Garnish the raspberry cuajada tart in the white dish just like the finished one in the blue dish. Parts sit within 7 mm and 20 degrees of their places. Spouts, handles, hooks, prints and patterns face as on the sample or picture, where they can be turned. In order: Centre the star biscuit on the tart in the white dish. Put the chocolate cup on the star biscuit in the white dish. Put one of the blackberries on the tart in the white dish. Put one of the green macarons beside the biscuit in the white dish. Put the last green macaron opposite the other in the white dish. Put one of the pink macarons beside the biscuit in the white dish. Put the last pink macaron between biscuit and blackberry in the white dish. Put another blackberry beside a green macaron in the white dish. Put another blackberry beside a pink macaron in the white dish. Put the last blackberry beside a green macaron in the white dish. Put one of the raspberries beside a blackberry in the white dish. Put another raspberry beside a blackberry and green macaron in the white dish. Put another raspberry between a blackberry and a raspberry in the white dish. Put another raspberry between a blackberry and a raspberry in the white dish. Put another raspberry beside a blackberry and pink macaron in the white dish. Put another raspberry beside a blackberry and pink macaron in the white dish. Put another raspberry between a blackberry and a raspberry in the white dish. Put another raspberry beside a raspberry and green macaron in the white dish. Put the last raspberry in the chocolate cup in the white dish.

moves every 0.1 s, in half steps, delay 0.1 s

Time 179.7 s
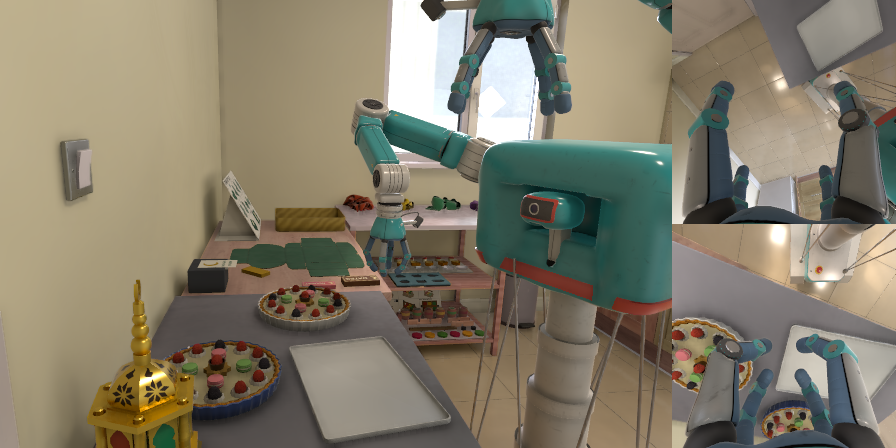C512 R532586516500600501470501405040t500474623i527500623m500527623r473500623e523499579 L548496385499600500452499588126t500573623i573500623m500427623r427500623e611475390

hold
hold
hold
hold
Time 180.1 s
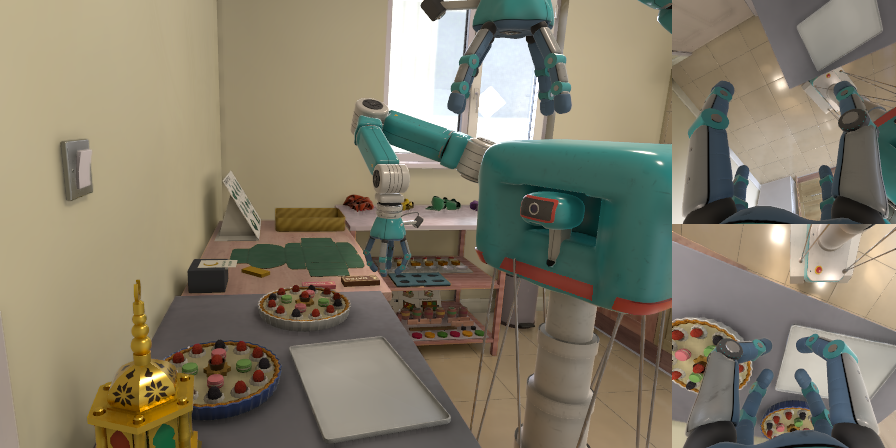C512 R531586516500600501470501405040t500474623i527500623m500527623r473500623e523499579 L547496385499600500452499588126t500573623i573500623m500427623r427500623e611475390

hold
hold
hold
hold
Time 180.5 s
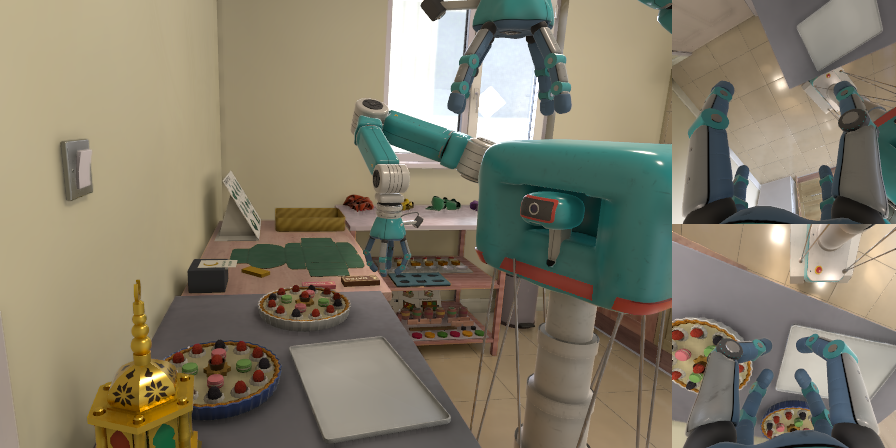C512 R531586516500600501470501405040t500474623i527500623m500527623r473500623e523499579 L548496385499600500452499588126t500573623i573500623m500427623r427500623e611475390

done
